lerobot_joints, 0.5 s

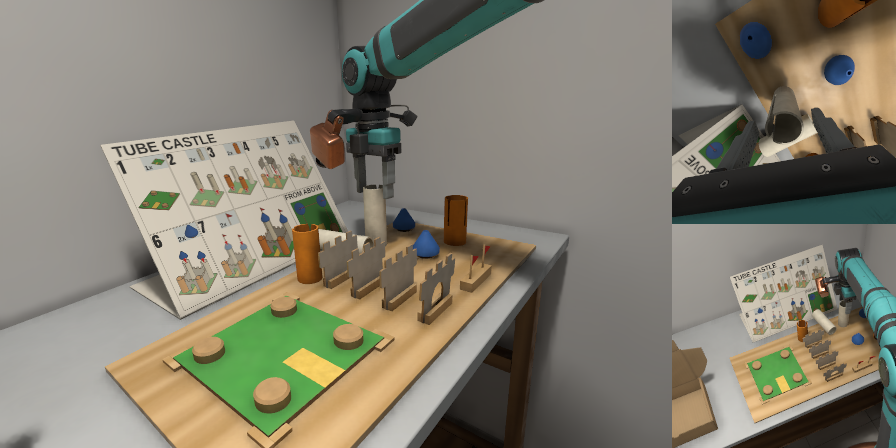R joints 24 6 100 0 74 -94, 655 -268 129, 0 0 -100, -94 34 0, 70. Camera 292 397 313, 54 -78 -32, -83 -55 -7
{"j1.pos": 24.2, "j2.pos": 6.3, "j3.pos": 100.0, "j4.pos": -0.2, "j5.pos": 73.6, "j6.pos": -94.1, "grip.pos": 64}

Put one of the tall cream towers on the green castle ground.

{"j1.pos": 24.3, "j2.pos": 6.5, "j3.pos": 101.0, "j4.pos": -0.2, "j5.pos": 72.5, "j6.pos": -94.1, "grip.pos": 38}
